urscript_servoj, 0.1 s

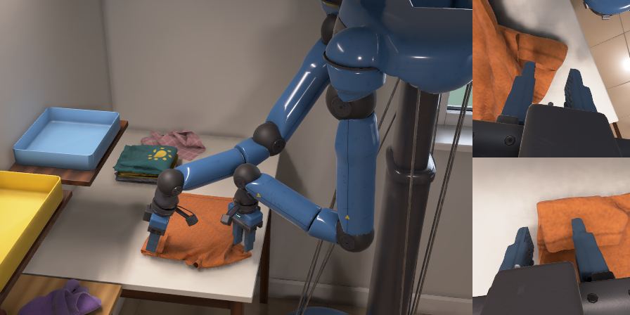R joints -36 34 55 -13 -78 38, 587 98 47, 29 -6 -96, -2 -100 6, 44. L joints -27 -13 120 -1 -105 -105, 328 91 53, 4 -1 -100, -74 68 -3, 35. Torso joints 697. Base. Camera 228 1590 1232, 7 -86 -51, -100 -8 0
servoj([-0.6368, 0.5933, 0.9667, -0.2291, -1.3654, 0.6719]) # right
rq_move(136) # right
servoj([-0.4751, -0.2267, 2.0938, -0.0142, -1.8288, -1.8409]) # left
rq_move(161) # left
set_torso([0.697])
set_base([0.000, 0.000, 0.0000])

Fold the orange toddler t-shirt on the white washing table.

servoj([-0.6353, 0.6049, 0.9466, -0.2302, -1.3622, 0.7168]) # right
servoj([-0.4769, -0.2226, 2.0900, -0.0162, -1.8352, -1.8590]) # left
